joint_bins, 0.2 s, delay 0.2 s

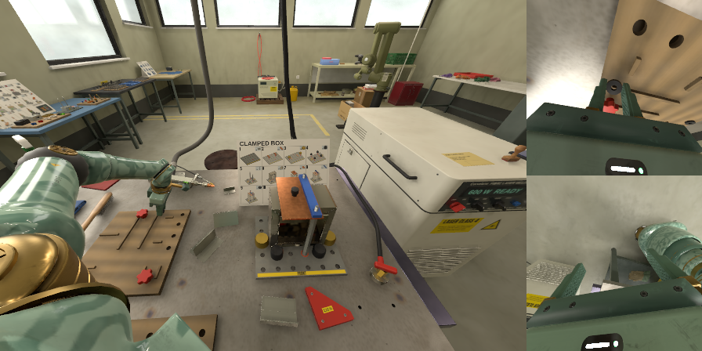R joints 49 120 -53 129 -101 84 -74, 267 -480 252, -1 0 -100, -91 42 1, 110. L joints 91 77 -123 66 -113 73 -77, 336 685 47, -21 25 -95, -77 -63 0, 26. Torso joints 310. Base. Head 33 37. Camera 150 48 610, 67 44 -60, 55 -84 0

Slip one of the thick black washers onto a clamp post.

128 128 128 128 128 128 128 255 141 126 136 152 117 149 139 46 128 128 128 128 128 128
